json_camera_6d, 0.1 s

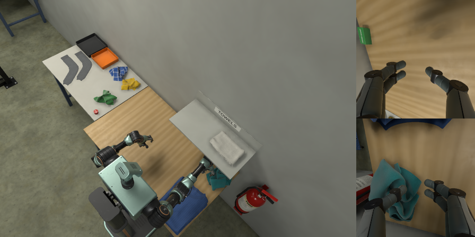R 237 434 1950, 4 63 78, -76 -48 43, 36, tips 0 -27 145, 12 26 146, -12 26 146. L -245 193 1960, 26 27 93, -79 61 4, 40, tips 0 29 145, 12 -28 147, -12 -28 147. Base. Camera 1944, 10 -50 -86
{"right": {"position": [0.237, 0.434, 1.950], "rotation": [-0.648, 0.610, -0.456, -0.760, -0.484, 0.433], "gripper": 0.036, "thumb": [0.000, -0.027, 0.145], "index": [0.012, 0.026, 0.146], "middle": [-0.012, 0.026, 0.146]}, "left": {"position": [-0.245, 0.193, 1.960], "rotation": [0.560, 0.742, -0.367, -0.788, 0.615, 0.041], "gripper": 0.040, "thumb": [0.000, 0.029, 0.145], "index": [0.012, -0.028, 0.147], "middle": [-0.012, -0.028, 0.147]}, "base": [0.000, 0.000, 0.000]}

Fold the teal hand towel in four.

{"right": {"position": [0.237, 0.437, 1.957], "rotation": [-0.655, 0.605, -0.453, -0.755, -0.495, 0.431], "gripper": 0.037, "thumb": [0.000, -0.027, 0.145], "index": [0.012, 0.026, 0.146], "middle": [-0.012, 0.026, 0.146]}, "left": {"position": [-0.245, 0.192, 1.961], "rotation": [0.561, 0.742, -0.369, -0.788, 0.615, 0.040], "gripper": 0.040, "thumb": [0.000, 0.030, 0.146], "index": [0.012, -0.028, 0.147], "middle": [-0.012, -0.028, 0.147]}, "base": [0.000, 0.000, 0.000]}
